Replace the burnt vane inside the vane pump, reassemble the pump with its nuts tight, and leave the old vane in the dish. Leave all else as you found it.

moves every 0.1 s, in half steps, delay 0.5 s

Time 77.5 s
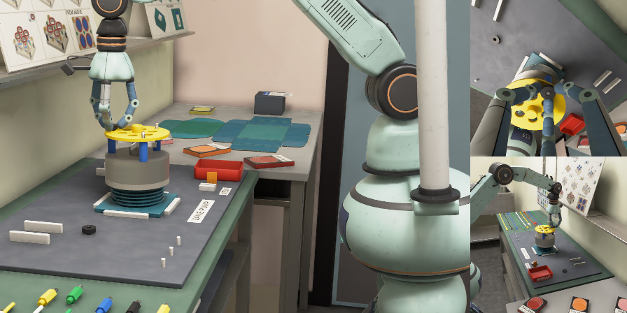C513 R437564591500600500510500599023t500479647i516510647m484509647e521477597

R497500499500428500500
R497500499500412500500
R497500499500394500500
R499498498502388499500
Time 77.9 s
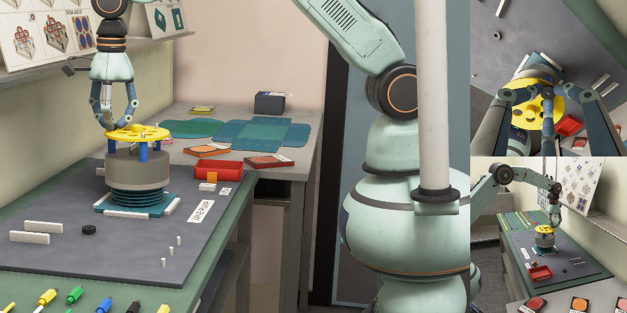C513 R437564591500600500500500600019t500481646i514510646m485508646e520477597

R499500498502388499500
R500500500500386500500
R500500500500386500500
R500500500500388500500
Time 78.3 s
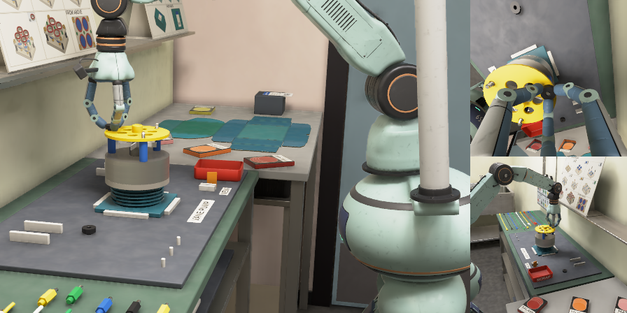C513 R437564591500600500445500583019t500481646i514510645m485508646e520478597

R500500500500386500500
R500500500502386499500
R500498500502388499500i485487490
R500500500500388500500
